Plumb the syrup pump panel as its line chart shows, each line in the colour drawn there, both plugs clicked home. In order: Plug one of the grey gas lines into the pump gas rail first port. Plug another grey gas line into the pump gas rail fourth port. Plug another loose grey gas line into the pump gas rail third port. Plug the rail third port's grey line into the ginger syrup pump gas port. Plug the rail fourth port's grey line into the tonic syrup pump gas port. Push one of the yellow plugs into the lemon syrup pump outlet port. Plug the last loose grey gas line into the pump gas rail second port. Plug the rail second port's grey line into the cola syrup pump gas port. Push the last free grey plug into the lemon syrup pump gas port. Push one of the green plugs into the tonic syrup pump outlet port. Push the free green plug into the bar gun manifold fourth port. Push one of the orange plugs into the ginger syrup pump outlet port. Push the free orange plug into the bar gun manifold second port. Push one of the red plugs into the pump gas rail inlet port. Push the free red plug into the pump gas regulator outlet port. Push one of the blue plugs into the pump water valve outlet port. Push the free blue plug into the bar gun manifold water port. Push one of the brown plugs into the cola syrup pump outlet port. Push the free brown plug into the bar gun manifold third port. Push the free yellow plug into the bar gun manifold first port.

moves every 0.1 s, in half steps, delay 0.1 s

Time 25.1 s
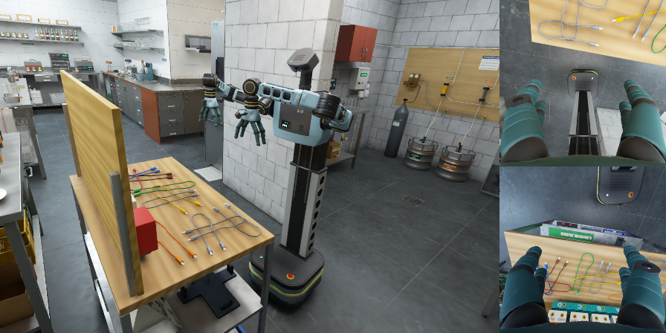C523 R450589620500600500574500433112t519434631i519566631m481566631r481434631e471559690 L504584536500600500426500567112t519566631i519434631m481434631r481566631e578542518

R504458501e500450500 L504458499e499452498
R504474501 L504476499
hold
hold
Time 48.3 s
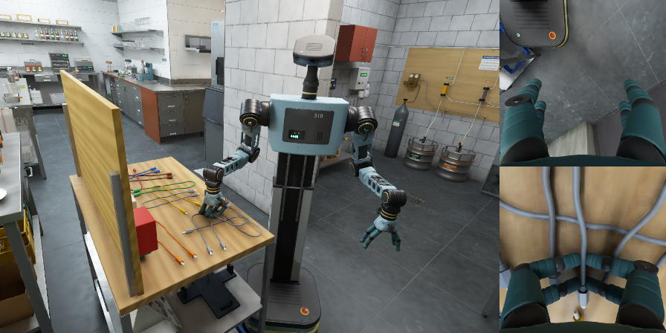C523 R468672508500600500433500426002t519492609i519510609m481509609r481491609e505615575 L646675480500600500600500495112t519566631i519434631m481434631r481566631e642619556

hold
R498500500
hold
hold
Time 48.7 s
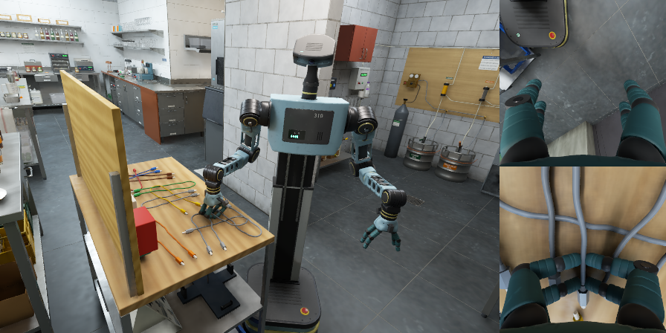C523 R468672508500600500433500426002t519492609i519510609m481509609r481491609e505615575 L646675480500600500600500495112t519566631i519434631m481434631r481566631e642619556

hold
hold
hold
hold
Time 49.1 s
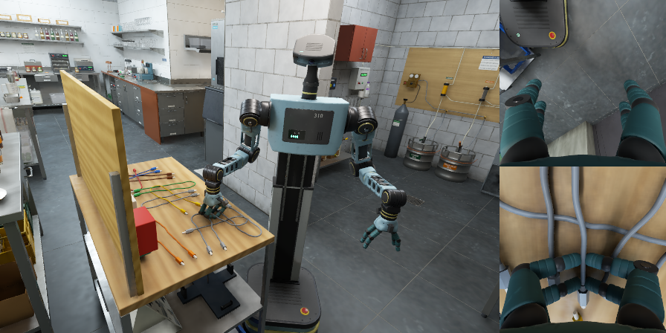C523 R468672508500600500433500426002t519492609i519510609m481509609r481491609e504616575 L646675480500600500600500495112t519566631i519434631m481434631r481566631e642619556

Rt500511489i500482483m500483484r500517484
Rt500499497i500496495m500497495r500503495
Rt500486501i500512501m500513501r500487501
Rt500483502i500517502m500517502r500483502
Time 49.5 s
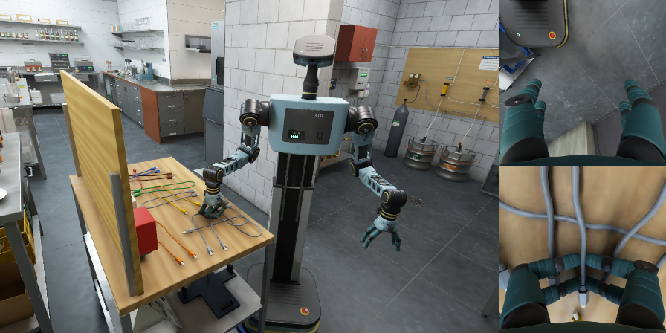C523 R468672508500600500433500426003t519491608i519510608m481509608r481491609e504616575 L646675480500600500600500495112t519566631i519434631m481434631r481566631e642619556

Rt500483503i500519503m500518503r500482503
Rt500492501i500510502m500510502r500490502
Rt500498501m500504501r500496501
Ri500501500
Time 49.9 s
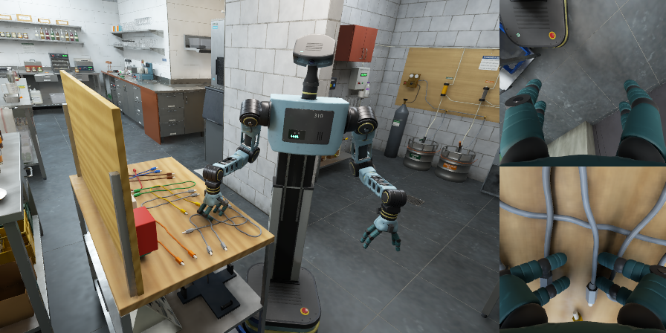C523 R468672508500600500433500426037t519474611i519526611m481526610r481474611e504616575 L646675480500600500600500495112t519566631i519434631m481434631r481566631e642619556

Ri500500499
R502498500i500500499
Ri500500501
Ri500500501
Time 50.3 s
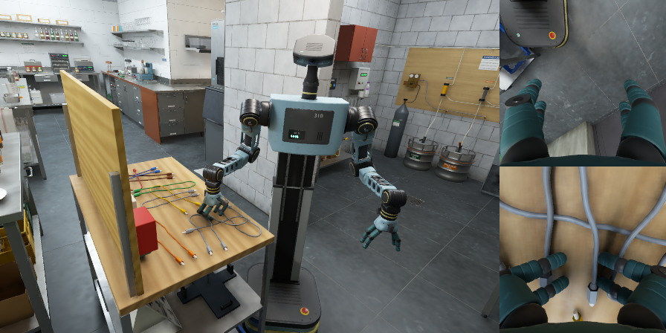C523 R468672508500600500433500426037t519473611i519526610m481526611r481473611e504615575 L646675480500600500600500495112t519566631i519434631m481434631r481566631e642619556

R500496500
R500494502
R500478502
R500460500
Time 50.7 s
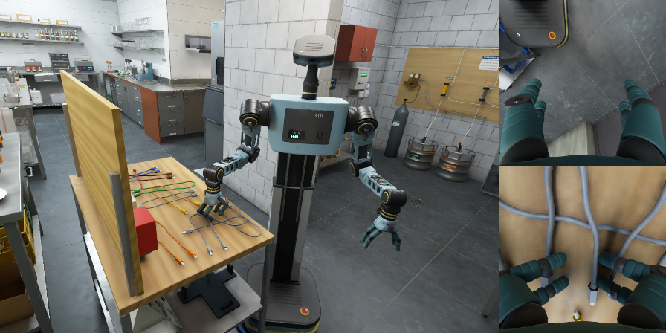C523 R468672508500600500433500426037t519473611i519526611m481526611r481473611e505615575 L646675480500600500600500495112t519566631i519434631m481434631r481566631e642619556

R501432494500490500500
R503410486500478500500
R506418475500456500500
R509448463500434500500
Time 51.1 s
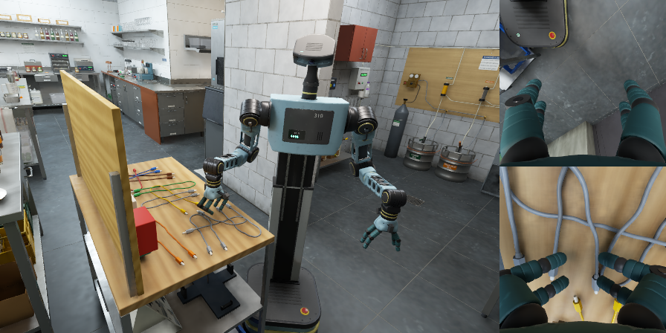C523 R469662508500600500437500423037t519473611i519526611m481527611r481473611e502615576 L646675480500600500600500495112t519566631i519434631m481434631r481566631e642619556

R513476454502418500500
R513492448502408500500
R515496446500406498500
R515498446500406498500
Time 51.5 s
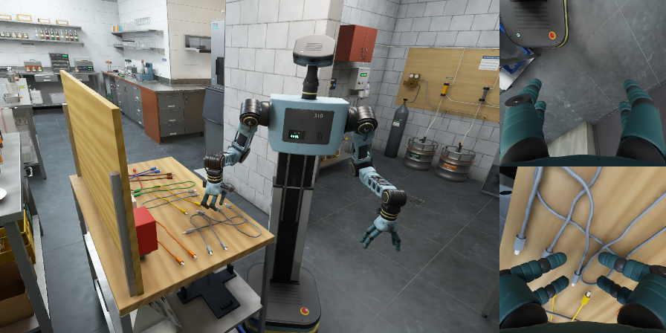C523 R470656502499600500467500406037t519473611i519526611m481527611r481473611e490615573 L646675480500600500600500495112t519566631i519434631m481434631r481566631e642619556

R515498448499406498500
R515498448499406498500
R515496448499406498500
R515496448500406498500
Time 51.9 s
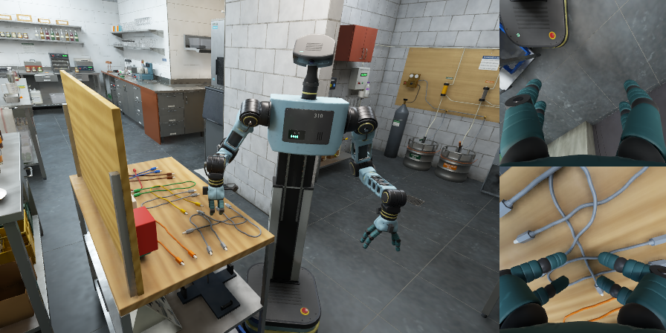C523 R473655492499600500528501404037t519473611i519526611m481527611r481473611e476614567 L646675479500600500600500495112t519566631i519434631m481434631r481566631e642619556

R515496446500406500500
R517498448500406500500e444484443
R517498448499406498500
R515496448499408498500
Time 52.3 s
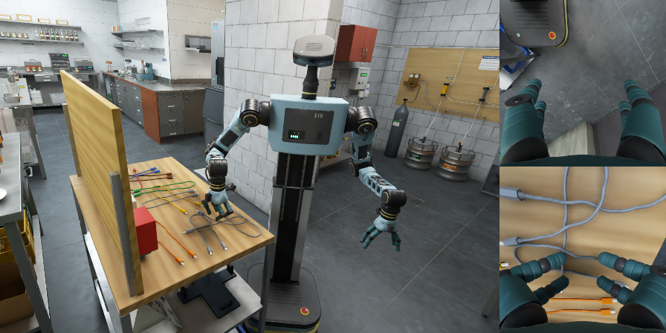C523 R476655483499600501574501432037t519473611i519526611m481527611r481473611e465611557 L646675479500600500600500495112t519566631i519434631m481434631r481566631e642619556

R515496448499408498500
R515496448498406500500
R515496448498406500500
R515496448500406500500e476482437
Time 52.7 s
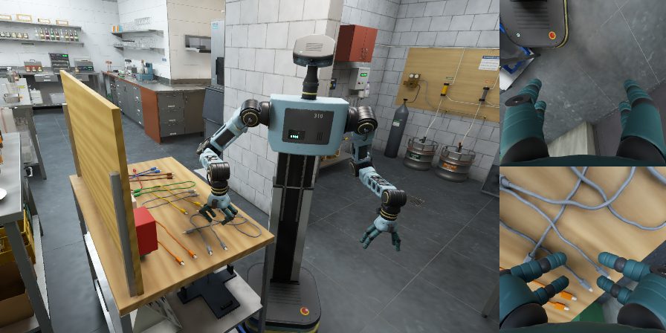C523 R478655474499600500598501480037t519473611i519526611m481527611r481473611e457607547 L646675479500600500600500495112t519566631i519434631m481434631r481566631e642619556

R514496452500416498500e485488443
R514498460500428498500
R509498469498444500500
R508498477498458500500
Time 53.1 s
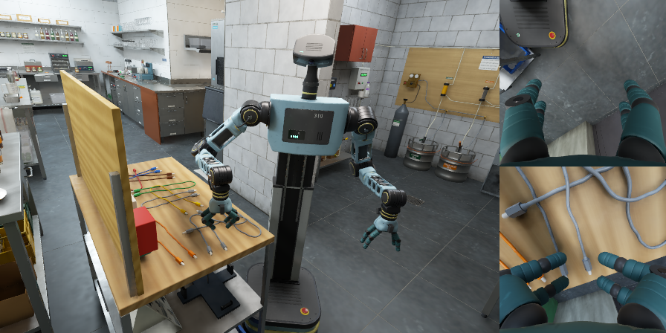C523 R480654466500600501596500529037t519473611i519526611m481527611r481473611e454605537 L646675479500600500600500495112t519566631i519434631m481434631r481566631e642619556

R505498487498472500500
R503498495
hold
hold
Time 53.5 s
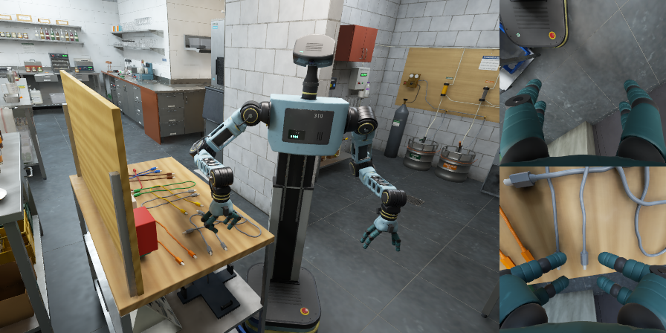C523 R481654462500600500588500548037t519473611i519526611m481527611r481473611e453604533 L646675479500600500600500495112t519566631i519434631m481434631r481566631e642619556

hold
hold
hold
R501498502
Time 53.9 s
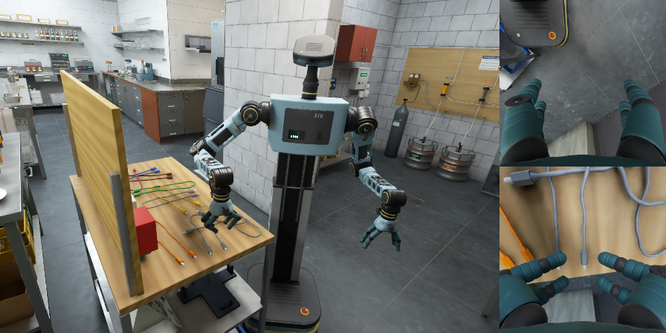C523 R481654462500600500588500548037t519473611i519526611m481527611r481473611e453604533 L646675479500600500600500495112t519566631i519434631m481434631r481566631e642619556

hold
hold
R500514508t500506498i500495498m500497498r500506498
R497532514502498500500t500508498i500492498r500508498
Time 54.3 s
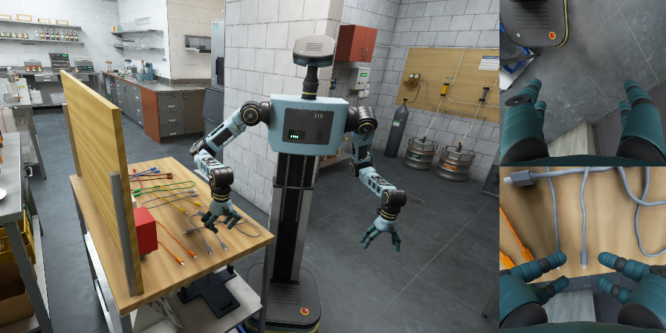C523 R481654462500600500588500548037t519473611i519526611m481527611r481473611e453604533 L646675479500600500600500495112t519566631i519434631m481434631r481566631e642619556

R495554521t500505498i500496498m500496498r500503498
R492566523502498500500t500503499i500496499m500496499r500504499
R495568521502498500500m500495500
R497560514i500498499m500499499r500502499
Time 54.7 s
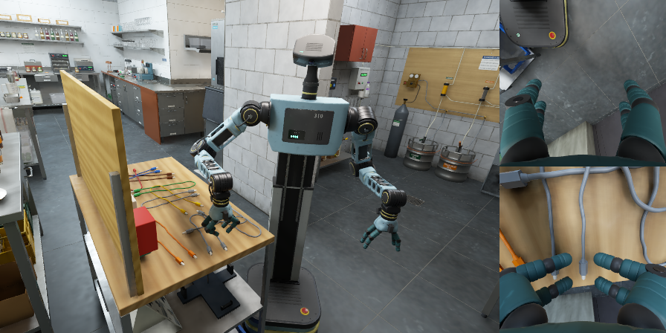C523 R481662465500600501587500549024t519480609i519520609m481523609r481479609e454604536 L646675479500600500600500495112t519566631i519434631m481434631r481566631e642619556

R500548508t500504498i500494497m500496498r500506497
R501536504t500501500i500499500m500498500r500501500
R501524502i500501501
R501514502
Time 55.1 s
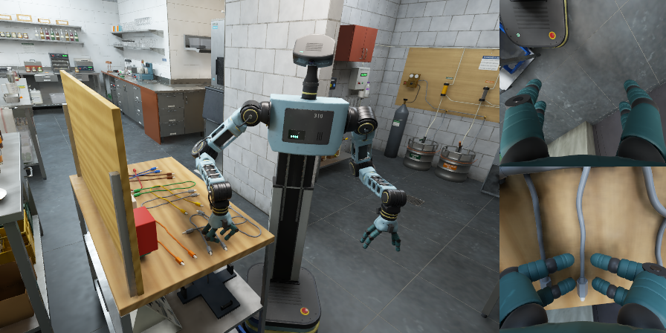C523 R480670466499600502587499549018t519483608i519517608m481520608r481483608e455606537 L646675479500600500600500495112t519566631i519434631m481434631r481566631e642619556

Rm500500501
R500502500t500499500
hold
hold
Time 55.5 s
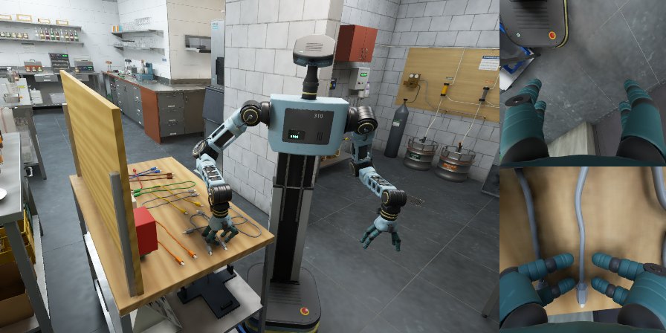C523 R480673467499600502587500549021t519482609i519519609m481519609r481482609e455606537 L646675479500600500600500495112t519566631i519434631m481434631r481566631e642619556

hold
Rt500505500i500495500m500495500r500505500
hold
Rt500505500i500495500m500495500
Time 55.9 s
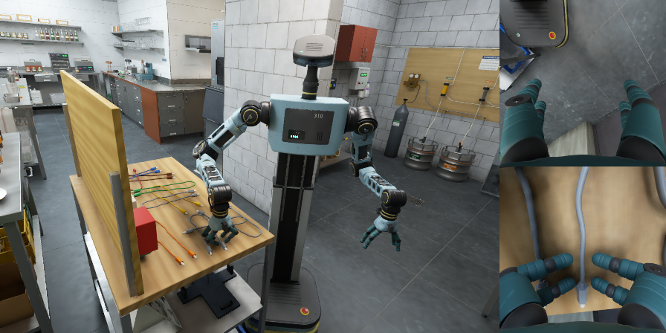C523 R480673466499600502587500549019t519482609i519518609m481518609r481483609e456606537 L646675479500600500600500495112t519566631i519434631m481434631r481566631e642619556

Rt500505500i500495500m500495500r500505500
Rt500505500i500495500m500495500r500505500
Rt500505500i500495500m500495500
Rt500505500i500495500m500495500r500505500
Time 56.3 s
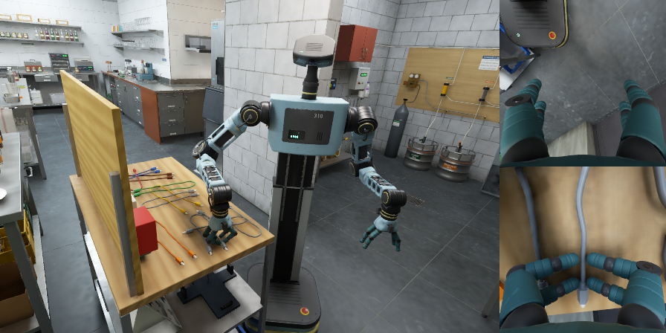C523 R480673466499600502587500549006t519489609i519511609m481512609r481489609e455606537 L646675479500600500600500495112t519566631i519434631m481434631r481566631e642619556

Rt500505500i500495500m500500499r500499500
Rt500505499i500494499
Rt500504497i500494496m500494496r500506497
Rt500509491i500485487m500484489r500515489
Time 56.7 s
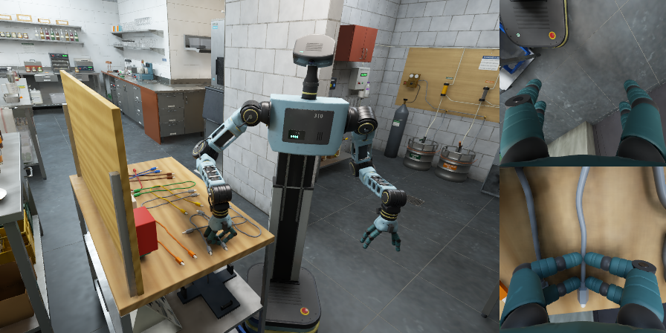C523 R480673466499600502587500549001t519492611i519509611m481511610r481489610e455606537 L646675479500600500600500495112t519566631i519434631m481434631r481566631e642619556

Rt500514485i500479478m500479480r500521480
Rt500515485i500478476m500478478r500522478
Ri500479478
R501500502
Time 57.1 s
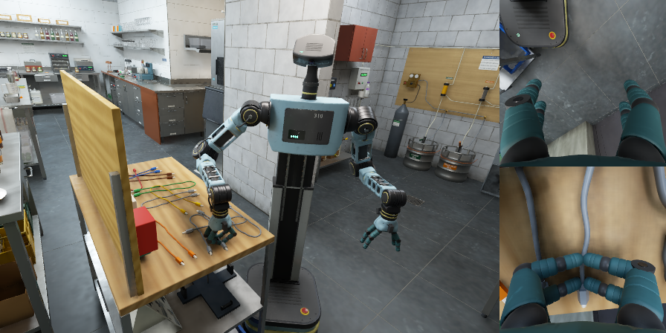C523 R480673466499600502587500549000t519493609i519507609m481508609r481491609e455606537 L646675479500600500600500495112t519566631i519434631m481434631r481566631e642619556

hold
hold
hold
R500502502
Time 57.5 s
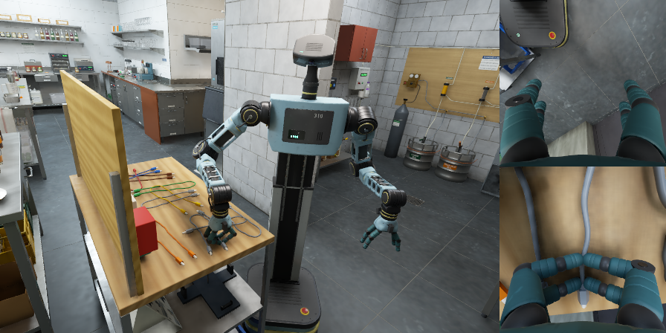C523 R480673466499600502587500549000t519494609i519507609m481508609r481491609e456606537 L646675479500600500600500495112t519566631i519434631m481434631r481566631e642619556

hold
hold
hold
R495482503e499498504
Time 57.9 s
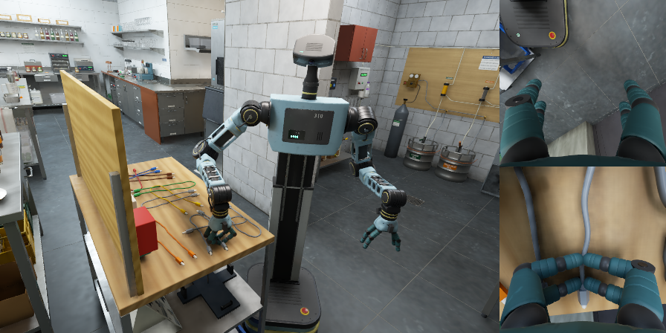C523 R480673466500600501587500549000t519494609i519507609m481508609r481491609e455606537 L646675479500600500600500495112t519566631i519434631m481434631r481566631e642619556

R489458503500502500500
R473422510498510500500
R453398515498522500500
R430394526498544500500e462450540
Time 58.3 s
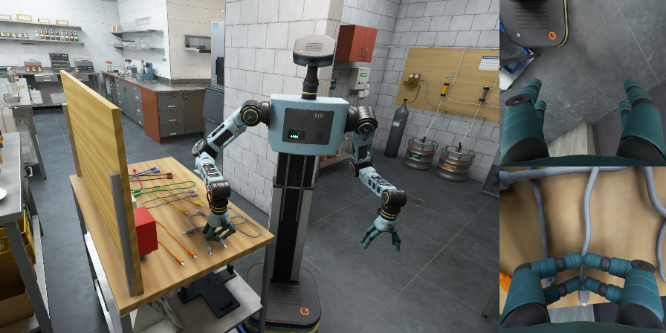C523 R478667467500600501588500548000t519494609i519507609m481508609r481491609e454604538 L646675479500600500600500495112t519566631i519434631m481434631r481566631e642619556

R414404533500564500500e471458551
R402420538500580500500e488474557
R398432541502586500500e501488554
R395454543502588500500
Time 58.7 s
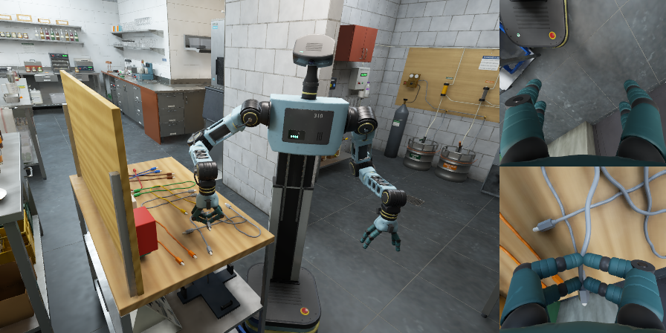C523 R466651471500600500598500519000t519494609i519507609m481508609r481491609e449597546 L646675479500600500600500495112t519566631i519434631m481434631r481566631e642619556

R395480543502590500500
R397512543502590500500m500479479
R395536543501590502500
R394554540503590503500
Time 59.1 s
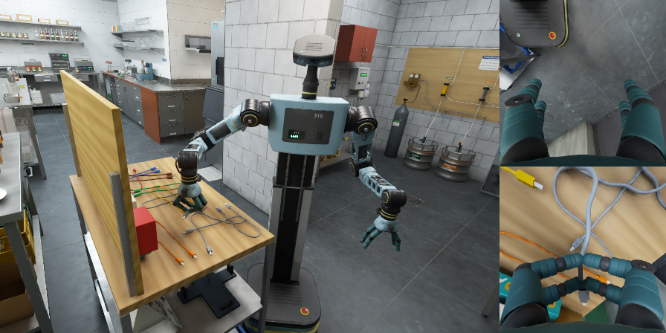C523 R448646477501600499595499469000t519494608i519507609m481508608r481491609e451598554 L646675479500600500600500495112t519566631i519434631m481434631r481566631e642619556

R391560533501586502500
R400558515501568502500
R411550495501548502500
R429540481
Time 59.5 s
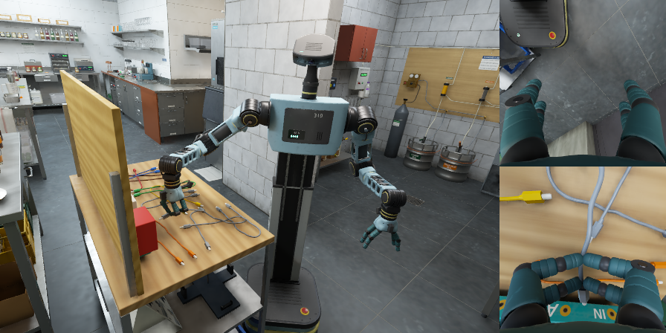C523 R431655483501600500570499429000t519494608i519507609m481508608r481491609e455602555 L645675480500600500600500495112t519566631i519434631m481434631r481566631e642619556

R446528475
R464516477
R479510485
R489504493
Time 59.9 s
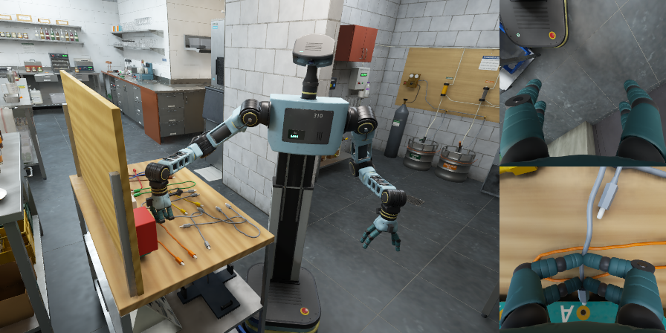C523 R420661479501600501562500422000t519494608i519507609m481508608r481491609e453601548 L645675479500600500600500495112t519566631i519434631m481434631r481566631e642619556

hold
R498498500498502501500
R500498500
hold
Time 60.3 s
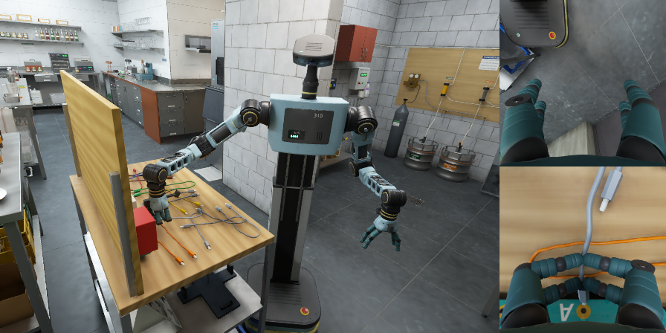C523 R419662478500600501562500422000t519494608i519507609m481508608r481491609e452601546 L645675479500600500600500495112t519566631i519434631m481434631r481566631e642619556

hold
hold
hold
hold
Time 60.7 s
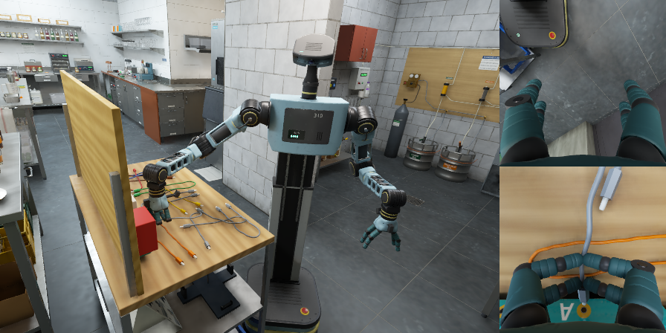C523 R419662478500600500561500421000t519494608i519507609m481508608r481491609e452601546 L645675479500600500600500495112t519566631i519434631m481434631r481566631e642619556

hold
R499498498500502502500
R495498495497504505500
R492498492494506507500
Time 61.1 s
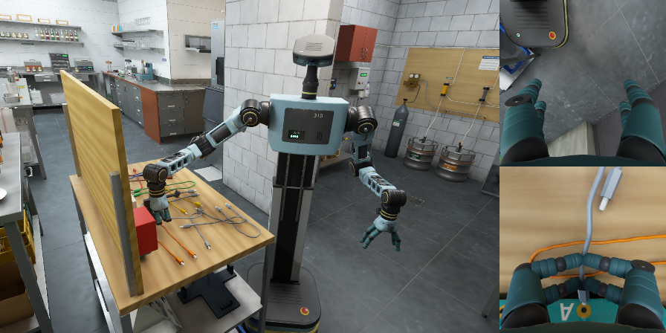C523 R419662478500600500561500421000t519494608i519507609m481508608r481491609e452601546 L645675479500600500600500495112t519566631i519434631m481434631r481566631e642619556

R492498492
R492498492497504503500
R494500492
R493502494
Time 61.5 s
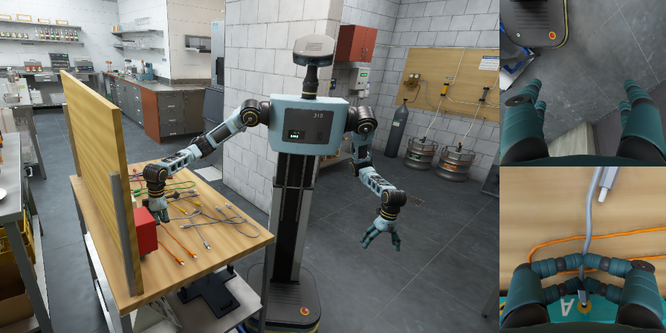C523 R417662476497600498559500419000t519494608i519507609m481508608r481491609e452602546 L645675479500600500600500495112t519566631i519434631m481434631r481566631e642619556

R491504494
R491504494
R491504494
R493502494
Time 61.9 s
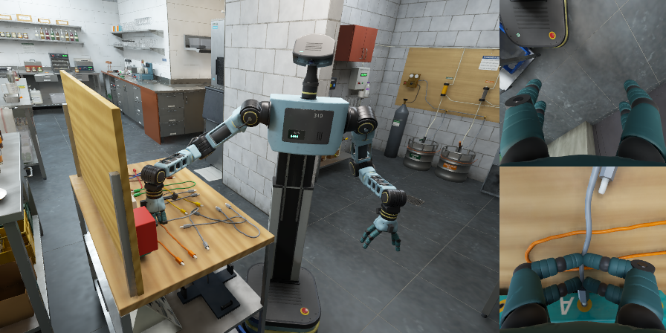C523 R415662475497600498559500419000t519494608i519507609m481508608r481491609e452602544 L645675479500600500600500495112t519566631i519434631m481434631r481566631e642619556

R493500494
hold
R495498495
R500500500
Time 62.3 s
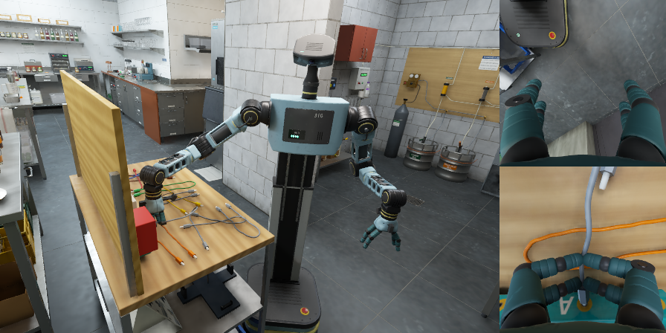C523 R415663474497600498559500419000t519494608i519507609m481508608r481491609e452601543 L646675480500600500600500495112t519566631i519434631m481434631r481566631e642619556

hold
hold
hold
hold
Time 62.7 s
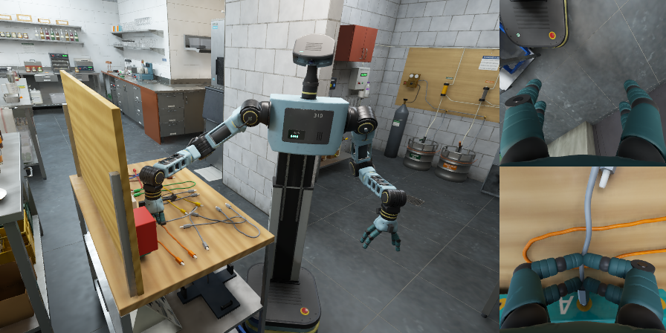C523 R414663474496600497559500419000t519494608i519507609m481508608r481491609e452601543 L645675479500600500600500495112t519566631i519434631m481434631r481566631e642619556

hold
hold
R500498498
R497496495
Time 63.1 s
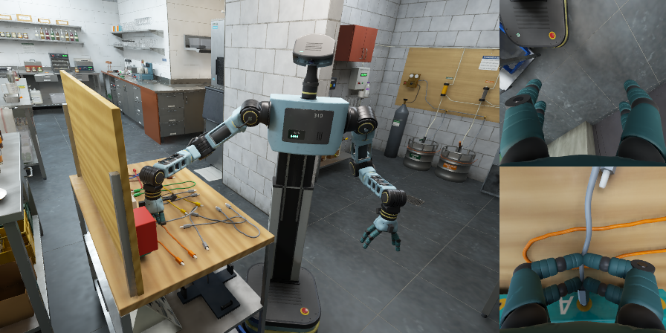C523 R415663474496600497559500419000t519494608i519507609m481508608r481491609e452601543 L645675479500600500600500495112t519566631i519434631m481434631r481566631e642619556

R494496492
R490496491500500502500
R488498491
R484498488
